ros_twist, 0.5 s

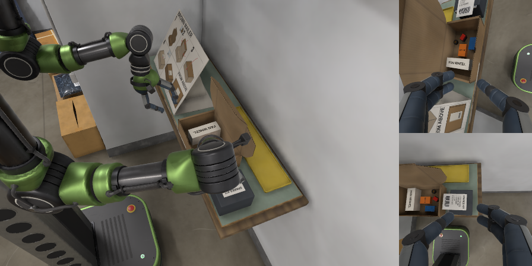R 469 -261 295, 44 8 -89, 9 -99 -4, 39, tips 0 -29 146, 12 28 147, -12 27 147. L 403 91 227, 49 -26 -83, -87 -6 -49, 40, tips 0 29 146, 12 -27 146, -12 -28 147. Base. Camera 250 -566 885, 25 58 -77, 93 -37 2

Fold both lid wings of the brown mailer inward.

right_twist: {linear: {x: 0.189, y: 0.081, z: -0.099}, angular: {x: -0.24, y: -0.62, z: 1.47}}
right_gripper: {position: 0.040}
right_thumb: {thumb_x: 0.000, thumb_y: 0.000, thumb_z: 0.000}
right_index: {index_x: 0.000, index_y: 0.000, index_z: 0.000}
right_middle: {middle_x: 0.000, middle_y: 0.000, middle_z: 0.000}
left_twist: {linear: {x: 0.265, y: 0.070, z: 0.042}, angular: {x: -0.50, y: 0.15, z: 0.50}}
left_gripper: {position: 0.039}
left_thumb: {thumb_x: 0.000, thumb_y: 0.000, thumb_z: 0.000}
left_index: {index_x: 0.000, index_y: 0.000, index_z: 0.000}
left_middle: {middle_x: 0.000, middle_y: 0.000, middle_z: 0.000}
cmd_vel: {linear: {x: 0.000, y: 0.000}, angular: {z: 0.000}}
